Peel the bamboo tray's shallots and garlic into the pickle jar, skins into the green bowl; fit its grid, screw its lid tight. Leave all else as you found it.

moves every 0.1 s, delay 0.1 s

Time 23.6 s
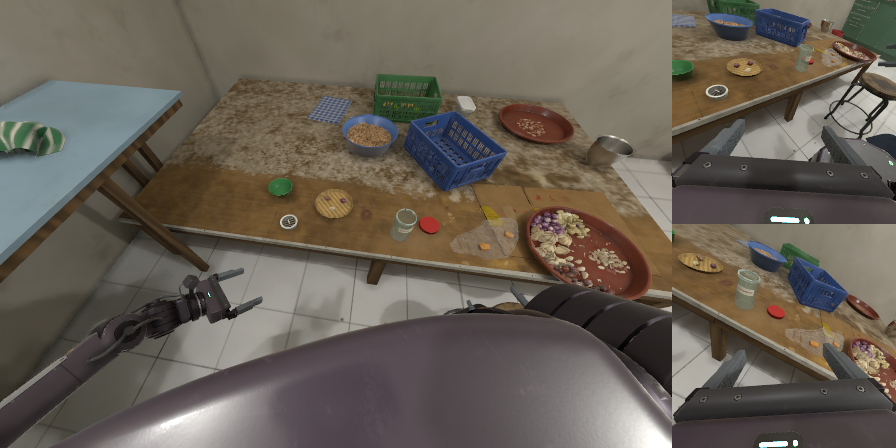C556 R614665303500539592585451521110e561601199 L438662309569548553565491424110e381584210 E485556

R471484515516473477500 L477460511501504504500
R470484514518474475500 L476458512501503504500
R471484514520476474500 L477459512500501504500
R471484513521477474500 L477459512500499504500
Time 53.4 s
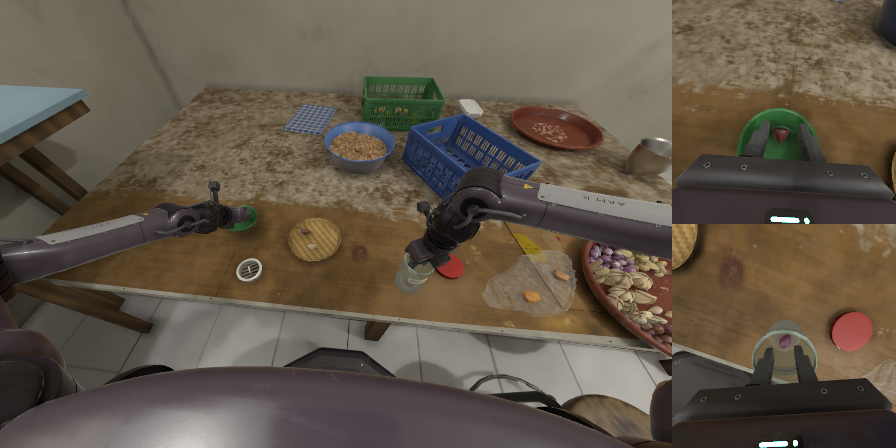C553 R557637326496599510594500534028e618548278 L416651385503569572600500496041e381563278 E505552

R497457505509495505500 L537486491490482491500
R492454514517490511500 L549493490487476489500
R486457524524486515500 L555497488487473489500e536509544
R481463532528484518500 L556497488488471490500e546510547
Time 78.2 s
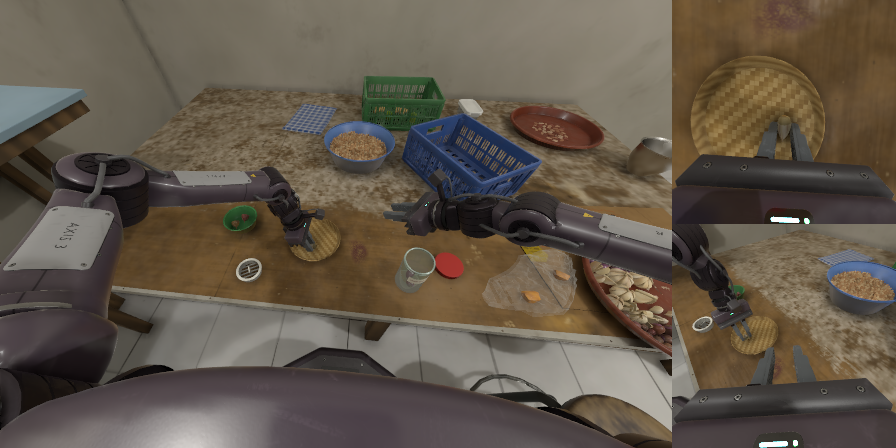C553 R534613352440557556565495576026e627548262 L479664355527596496485500401018e417557311 E505552

R450509500509486492500 L500492499
R450509499509486492500 L499485500
R450509498509486493500 L498479500
R452510499509486493500 L497474501506500495500
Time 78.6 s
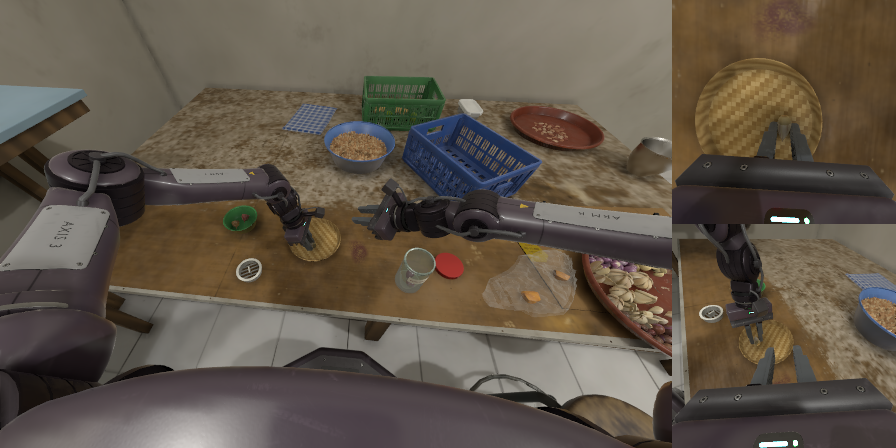C553 R512618352435557550547478586026e617549279 L479661355527596496485500401018e416555311 E505552

R454511500508486493500e465501533 L496471504516499485500
R460512502508486493500 L494468507524497477500
R469511503509486493500 L493466507527496474500
R478511503509486493500 L493468506525496476500
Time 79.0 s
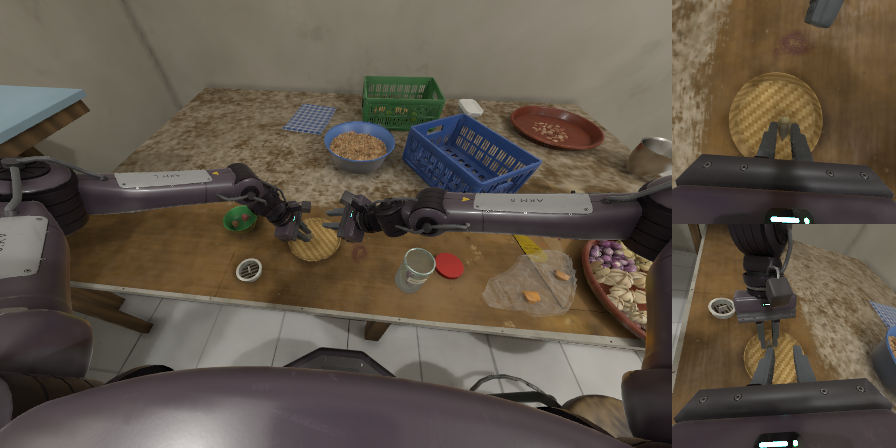C553 R492623352431559543524462589026e602550293 L478649357545588517490524403018e397553299 E505552

R482512504508486492500 L494474505520497481500
R485512505507487493500 L496484503513498488500
R489509504506490495500 L498494501
R495505502504494497500
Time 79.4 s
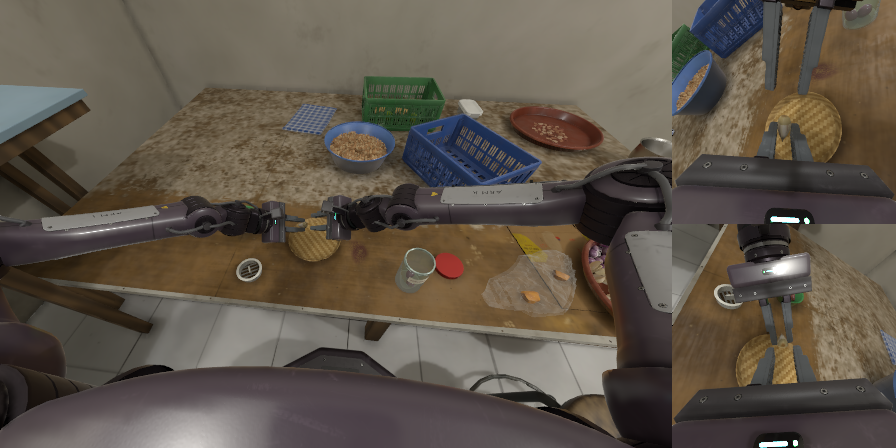C553 R483629354430561536500450586026e592550300 L475638359565563542505552415018e383557283 E505552

R499501500 L501499499
hold
R500499499
hold
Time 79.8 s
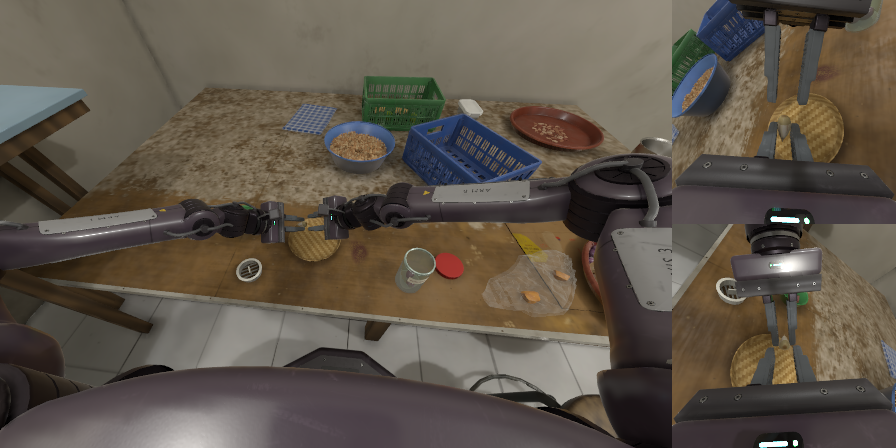C553 R482630355429562534494447585026e590550301 L475638359566562543505553415018e383557282 E505552

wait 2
L500499499501500500500
hold
R502500499
hold
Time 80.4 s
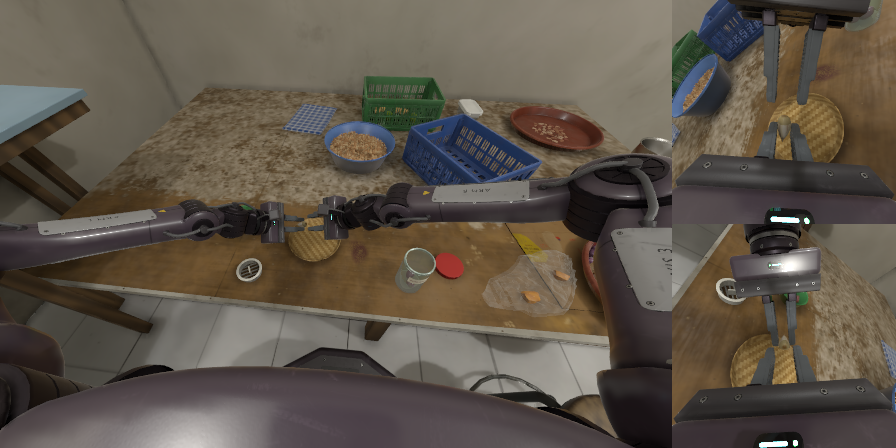C553 R482630355429562534494447585026e590550301 L475638359566562543505553416018e383557282 E505552

hold
hold
R499500500500500500492
R497502501500501500500
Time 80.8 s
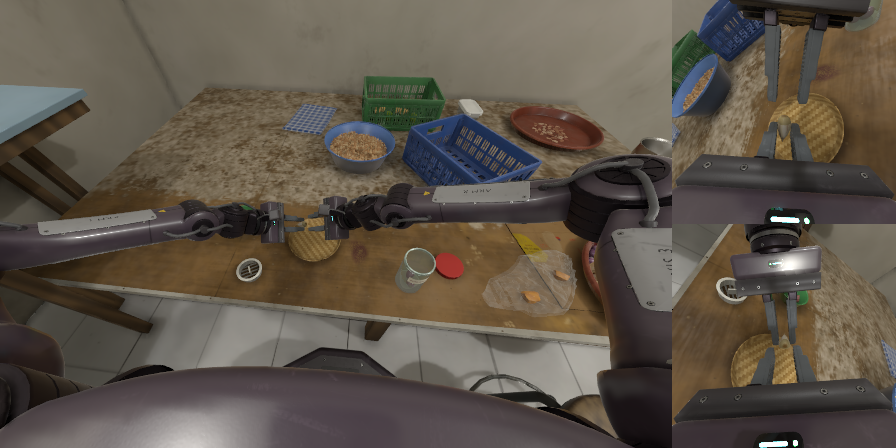C553 R482631355429562534494447585026e590550301 L475638359566562543505553416018e383557282 E505552

R496503502500501499500
R495504503
R495505503501501499500
R494505502
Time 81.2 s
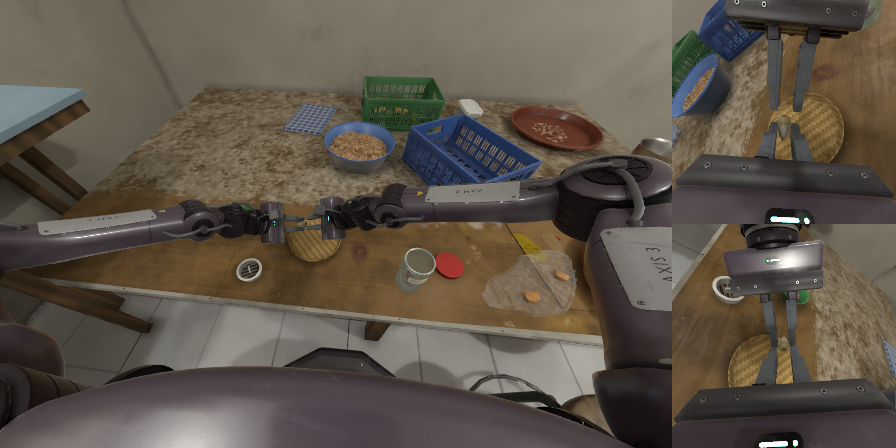C553 R480633356431563535495447585018e588551302 L475638359566562543505553416018e383557282 E505552

R495504502
R496504502
R496503501
R497502501
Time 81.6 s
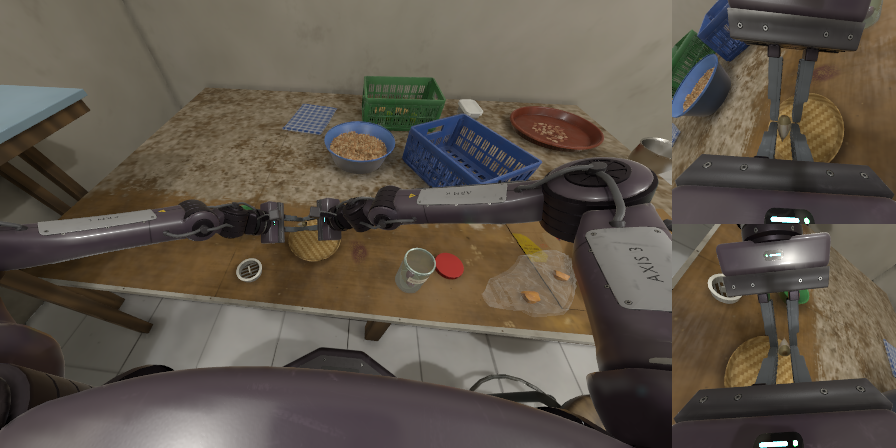C553 R477635357431563536495447584018e585553303 L475638359566562543505553416018e383557282 E505552

hold
R499500500
hold
hold
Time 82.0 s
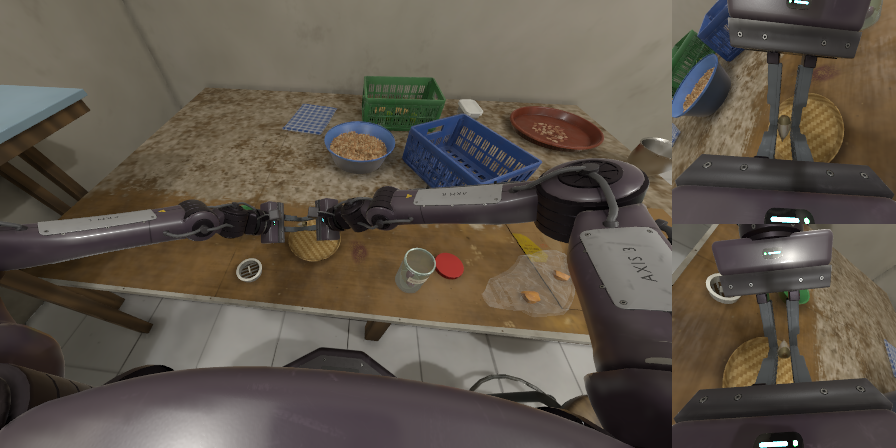C553 R476636358431563536495447584018e583554303 L475638359566562543505553416018e383557282 E505552

hold
hold
R501499499500500500495
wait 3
R500499500500500500495
hold
R501499499500500500495
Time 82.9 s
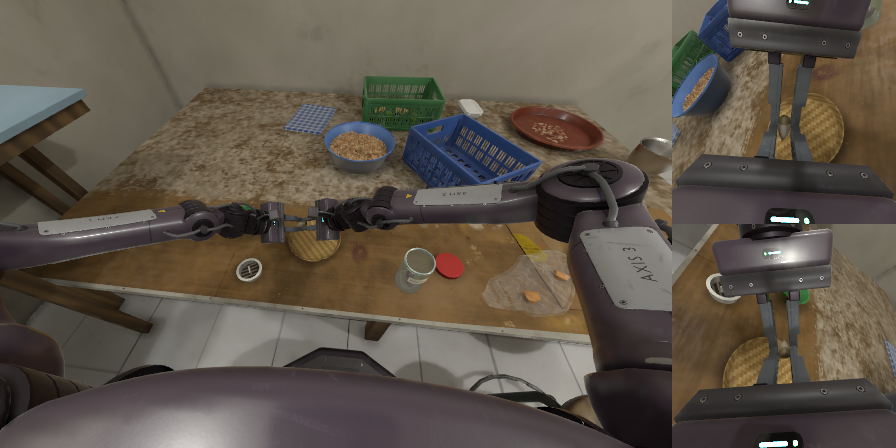C553 R476636358431563535495447585015e583553303 L475638359566562543506553416018e383557282 E505552

hold
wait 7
R503497498 L500500500
R506494496 L498502501
R510489494 L495503502
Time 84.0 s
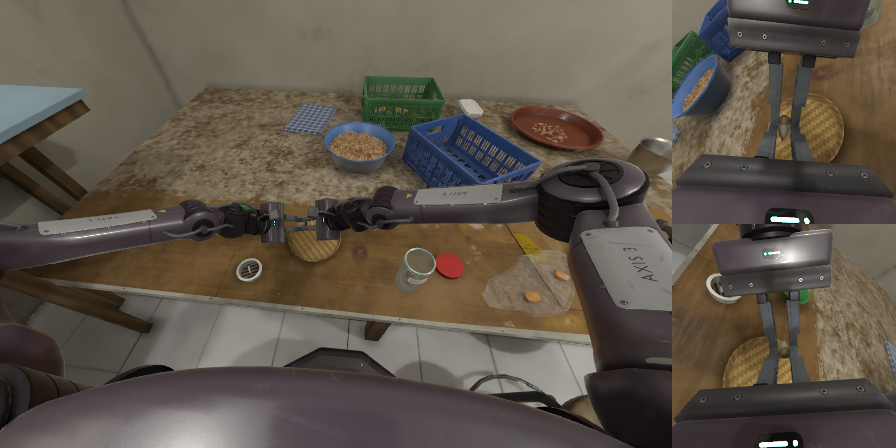C553 R477635357431563536495447585015e585553303 L475638359566561543505553416018e383557282 E505552

R515487492499501500500 L493504503499499500500
R523487489495504499500 L487503505496493499500
R531487486490508498500 L478503508493485498500
R542487482484514497500e525480485 L465502512489475497500
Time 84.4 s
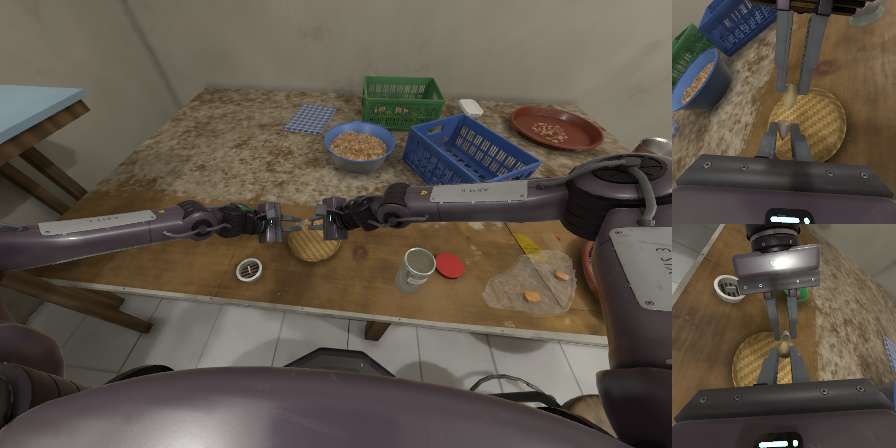C553 R484631354433565535497450586015e591549300 L471640361564563544510551414018e382557281 E505552

R550488479479519496500 L455502515486467495500e493496489
R554488478478521495500 L451501516486463493500
R554488478479522495500 L451501516488462492500
R554488477480524494500 L450501516490462490500
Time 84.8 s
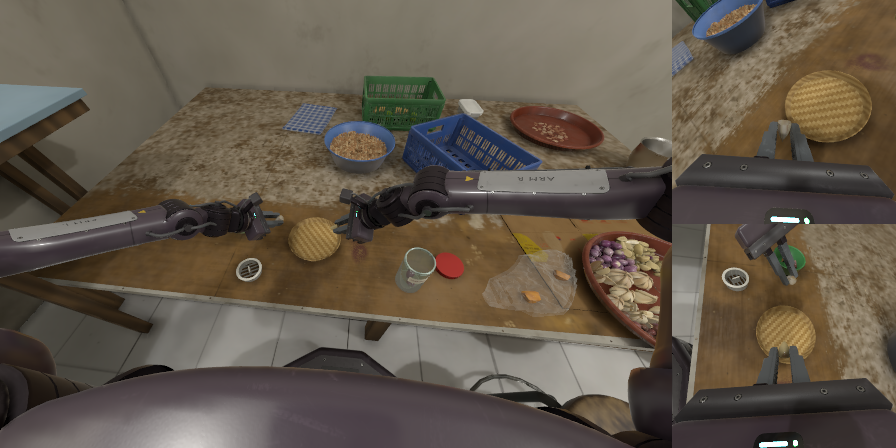C553 R504625346445578531519475595015e603540292 L453640367546568557552532421018e379556276 E505552

R554488477481525493500e519483478 L450500516492461489500
R555489477482525493500e517485478 L450500516495461488500
R555491477483526493500e515489479 L452500515498463489500
R550494479485527492500e510492484 L461499512499470490500
